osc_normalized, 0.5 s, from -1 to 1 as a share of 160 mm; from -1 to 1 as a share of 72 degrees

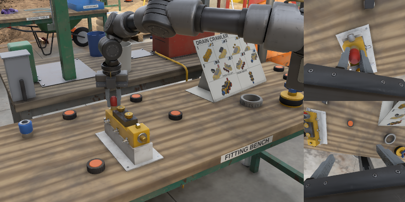R 507 51 1248, 0 0 -100, 0 -100 0, 110. L 678 315 951, 0 0 -100, -80 -60 0, 25. Base. Camera -65 1060 1448, 55 -72 -42, -80 -60 -1

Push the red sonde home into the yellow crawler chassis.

[0.000, 0.000, 0.000, 0.000, 0.000, 0.000, -1.00, -0.001, 0.000, -0.073, 0.000, 0.000, 0.000, 1.00, 0.000, 0.000, 0.000]
